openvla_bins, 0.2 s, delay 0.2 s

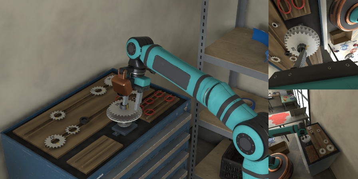R -12 57 1709, -15 93 33, 78 32 -54, 47. Camera 1073, -1 -85 -52

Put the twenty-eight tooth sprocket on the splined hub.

128 126 126 128 128 128 128
